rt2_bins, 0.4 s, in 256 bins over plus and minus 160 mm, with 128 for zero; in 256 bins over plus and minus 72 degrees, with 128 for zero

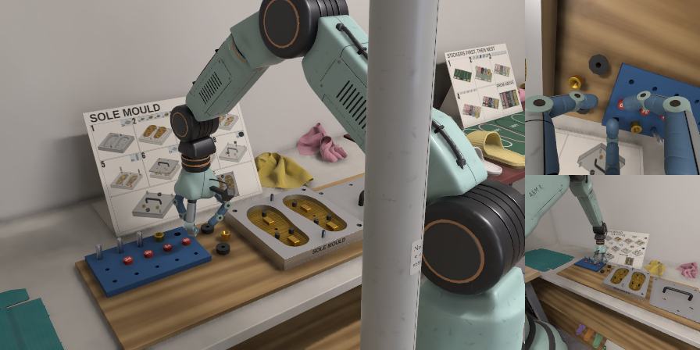R 538 90 66, 0 0 -100, 23 97 0, 36, tips 0 -30 134, 21 12 133, -21 12 132. Base. Camera -297 527 657, 73 -53 -44, -58 -82 3

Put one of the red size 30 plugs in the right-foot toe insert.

0 137 144 119 127 128 125 202 128 124 129 126 126 127 130 126 127 128 128 128
